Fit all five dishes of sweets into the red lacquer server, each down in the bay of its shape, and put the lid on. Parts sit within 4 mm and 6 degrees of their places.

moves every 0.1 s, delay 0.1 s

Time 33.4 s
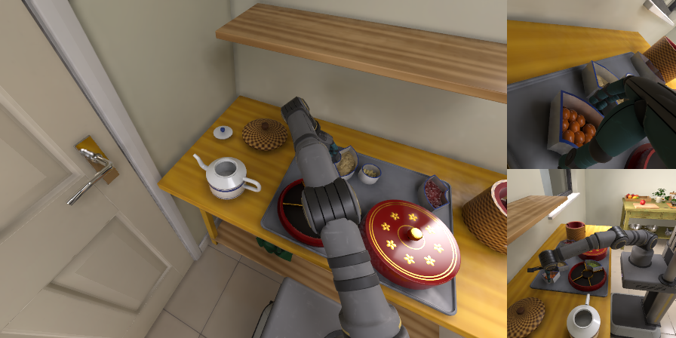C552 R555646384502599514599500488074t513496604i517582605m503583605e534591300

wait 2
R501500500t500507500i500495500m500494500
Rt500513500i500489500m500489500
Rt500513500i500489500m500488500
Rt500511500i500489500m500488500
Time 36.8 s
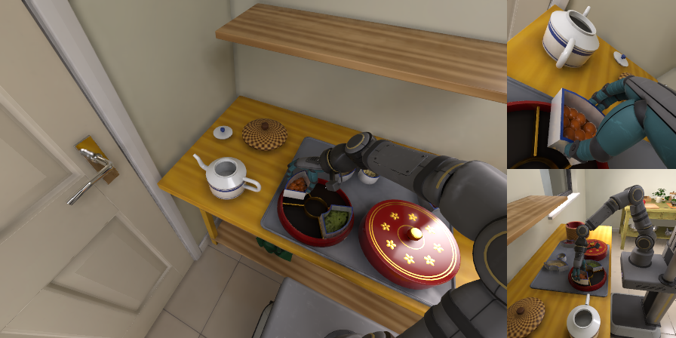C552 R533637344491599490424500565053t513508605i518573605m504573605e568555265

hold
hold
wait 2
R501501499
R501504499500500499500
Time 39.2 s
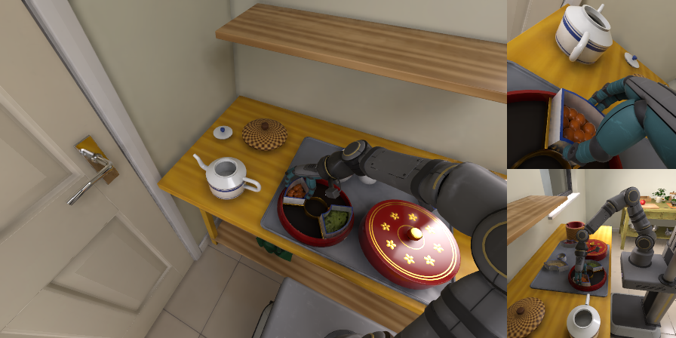C552 R533641344492599490423500564058t513505605i518575605m504575605e570557267

R520486506501510500500t500495499i500506500m500506500
R535491511502519499500t500489499i500511500m500510500
R554496516502530498500t500491500i500508500m500508500
R569499521502538497500t500495500i500502500m500503500
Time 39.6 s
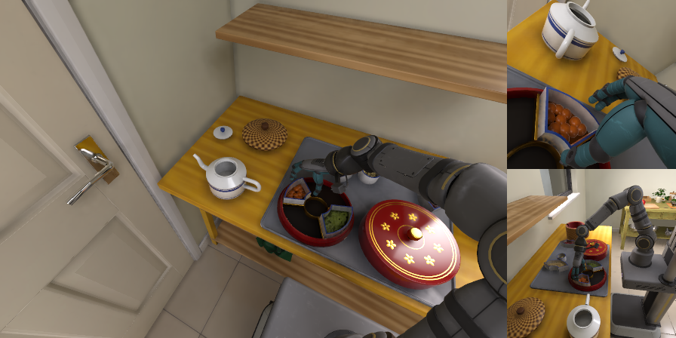C552 R541638346491599493433500575076t513496604i518585605m504584606e569555264

R578500524502544496500i499497500m500498500
R583500526502546495500t500501500
R584499526502548494500
R585499526501548494500
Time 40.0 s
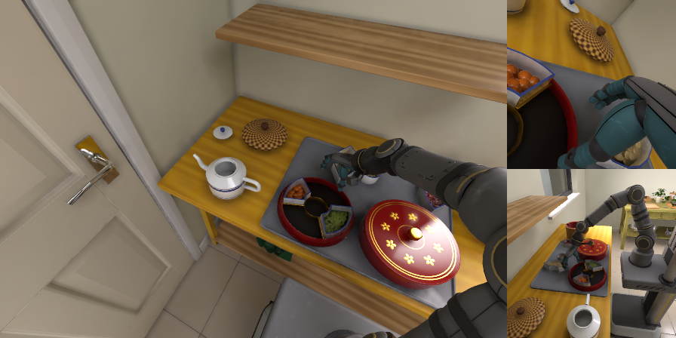C552 R568639355494600498480501598074t513496604i517582605m504582606e568554263

R582499526501546494500
R576500524501543495500
R561501520501534495500
R545502515500525496500
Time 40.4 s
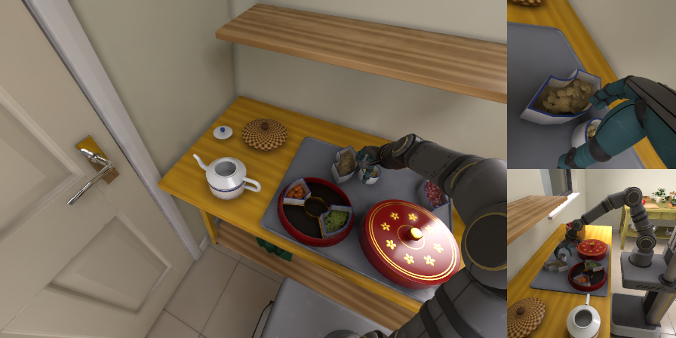C552 R588639362497600500519501598074t513496604i517582605m504582606e565556269

R527502509500515497500
hold
hold
hold
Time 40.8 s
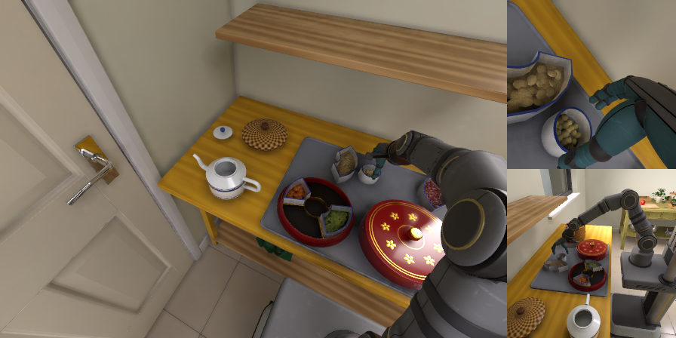C552 R594639364500600500531500595074t513496604i517582605m504582606e564557272

hold
hold
R500502500
R499505501
R499509501
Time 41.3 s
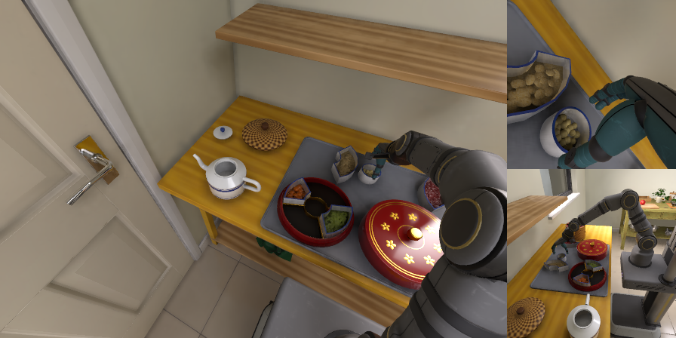C552 R594639364500600500532500595074t513496604i517582605m504582606e564558273

R500513500
R500515500
R501516500
R501514500
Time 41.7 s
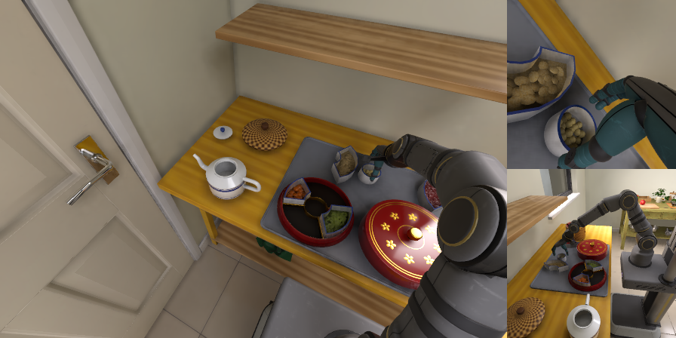C552 R594643364500600500532500595074t513496604i517582605m504582606e564559274

R501511500
R500507500
R500504500
hold
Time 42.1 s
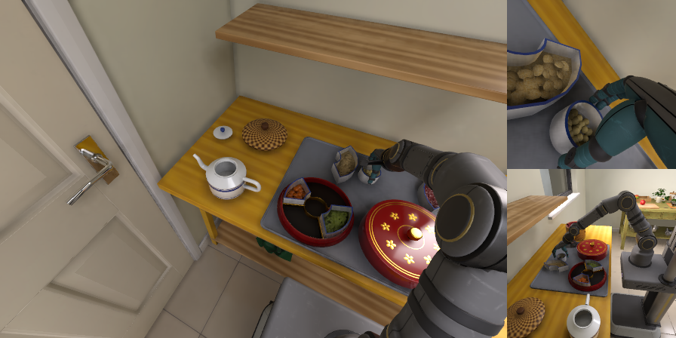C552 R594647364500600500532500595074t513496604i517582605m504582606e565560275

hold
hold
Rt500504500i500498500m500498500
R501501500t500509500i500492500m500492500
Rt499513500i500489500m500489500
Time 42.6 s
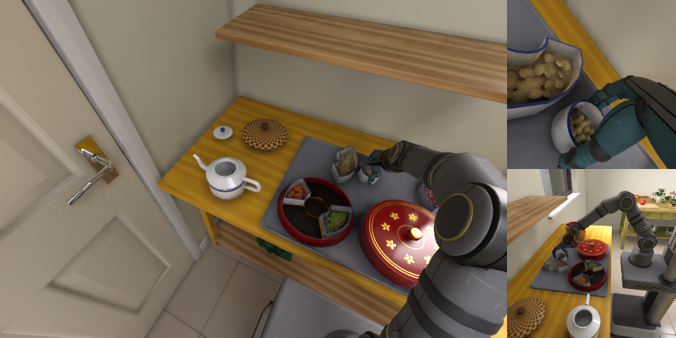C552 R594647364500600500532500595063t513502604i517577606m504578606e565560275

Rt499513500i500489500m500489500
Rt500501500i500499500m500496500
R500499499500501500500t501513500i500494500m500498499
R497495494500502500500t502528496i500485499m500494498
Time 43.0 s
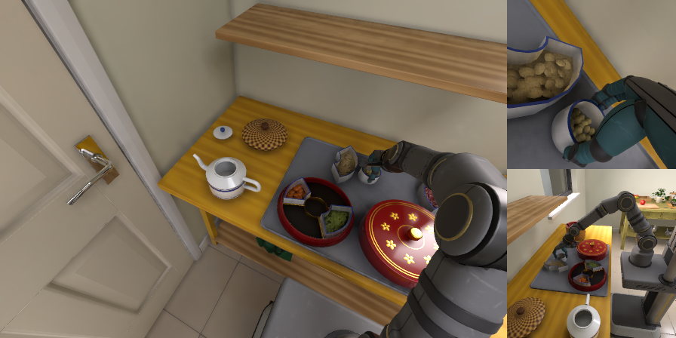C552 R594647364500600500532500595054t513506605i517573606m504573605e565560275

R491489488500503500500t503538491i500477497m500490498
R482478476500506500500m500489498
R471468466500509500500t503537490i499474496m500485498
R460463457500512500500
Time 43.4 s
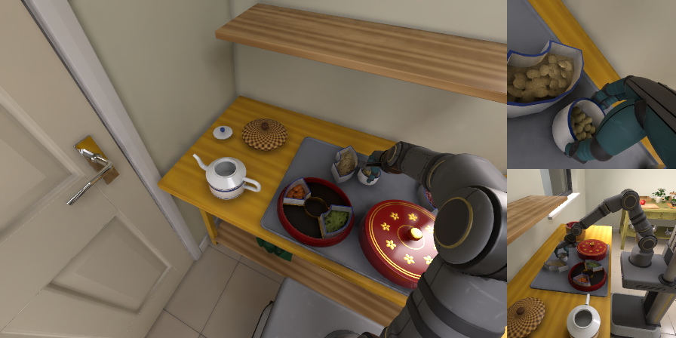C552 R590642359500600500536500593052t513509605i518573606m503573605e559555270

R451464453500515501500
R444473453500516501500
R439483455500517501500
R436492461500517500500
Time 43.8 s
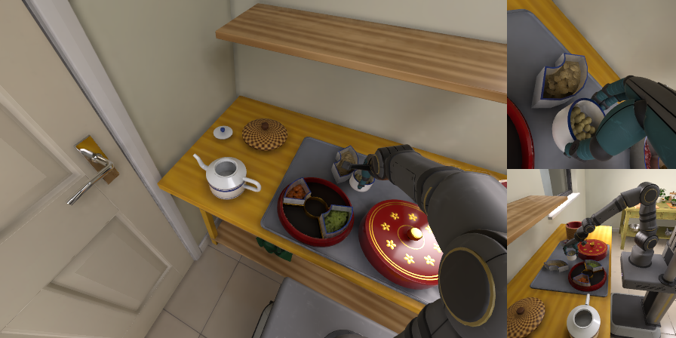C552 R574633345500600500550500587052t513508605i518573606m503573605e550549254

R434497466500517500500t502536491m501486498
R436499474500516499500
R440500479500514499500
R452500486500511499500t502534491i499476496m501487498
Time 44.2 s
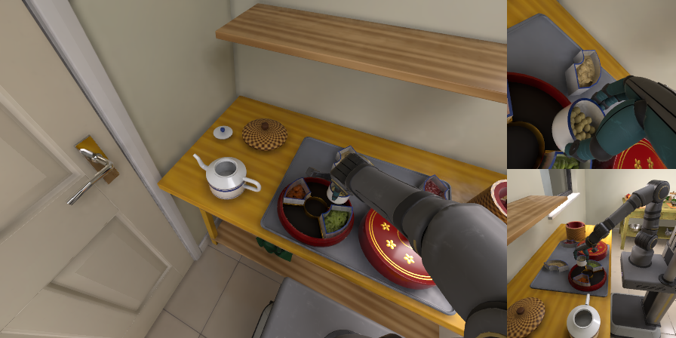C552 R555633336500600500564500577052t513508605i518573606m503573605e549547246

R465500491500508500500
R479500495
Rt502534492
Rt502533492i500477497
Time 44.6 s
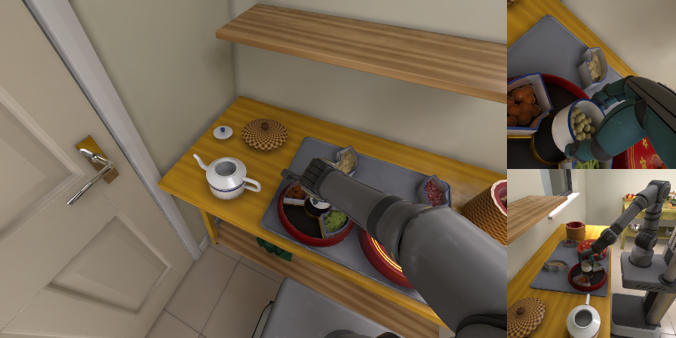C552 R546633333500600500569500572052t513508605i517573605m504573605e548548246

Rm500488498
Ri499478497
hold
hold
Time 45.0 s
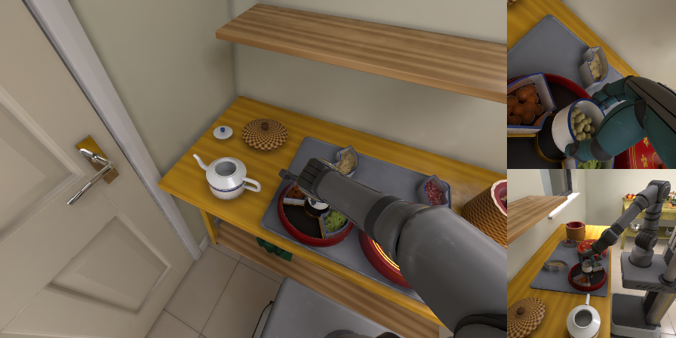C552 R545633333500600500569500572052t513508605i517573605m503573605e548548246

R501501500
R501504500
R501509500
R501514500
R501517500
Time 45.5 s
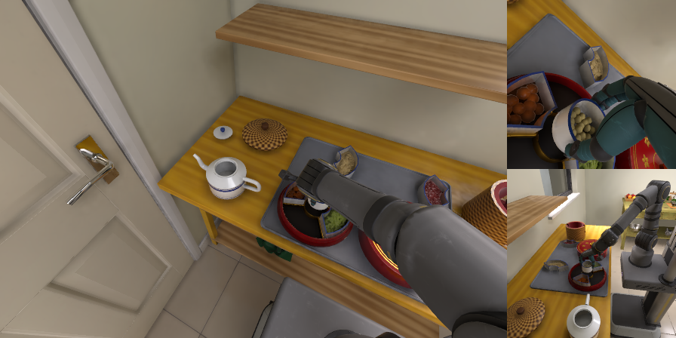C552 R545635333500600500569500572052t513508605i517573605m503573605e547548248

R501518500
R501519500
R501519500
R501517500
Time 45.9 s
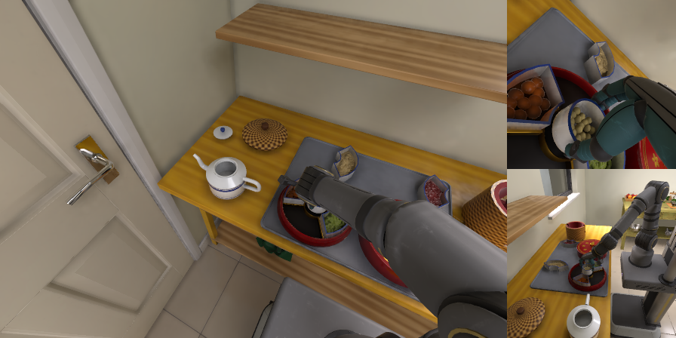C552 R545641333500600500569500572052t513508605i517573605m503573605e546548251

R501513500
R501510500
R501506500
R501504500
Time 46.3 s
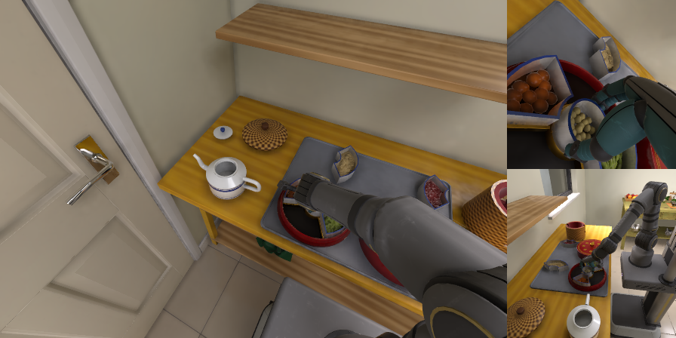C552 R545645333500600500569500572052t513508605i517573605m503573605e545549253

hold
hold
R501500500
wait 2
Rt501517498i500489499m501494499
R501498500t500501500i500500501m500499500
R501494500t500499500i500501500m500501500
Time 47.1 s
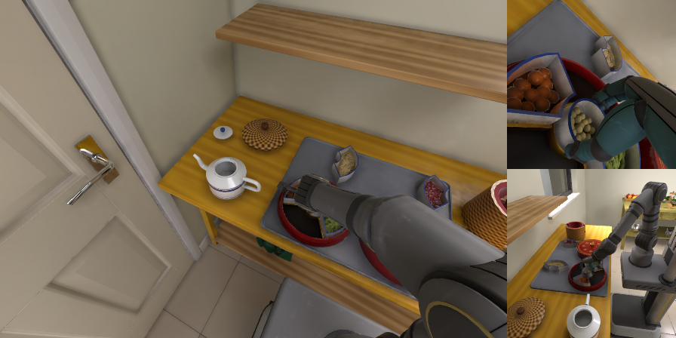C552 R545645333500600500569500572055t513506605i517574606m503574606e545549253

R501488500t500499500i500501500m500502500
R501481500t500499500i500502500m500502500
R501477500t500498500i500503500m500503500
R501482500t500490499i500508500m500508500
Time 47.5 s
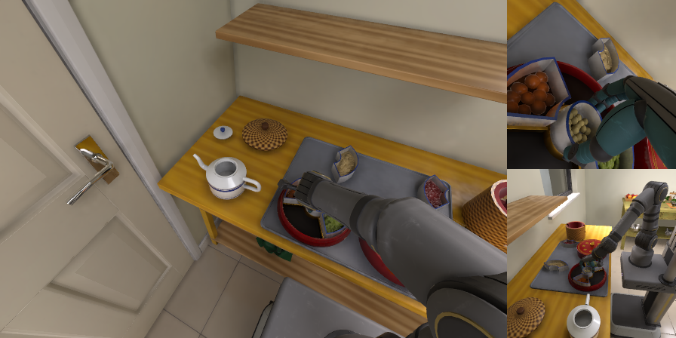C552 R545641333500600500569500572059t513504605i517576606m503576606e546548251

R501489500i500508500m500510500
R501495500499500500500t500493500m500506500
Rt500498500i500501499m500501499
Ri500498500
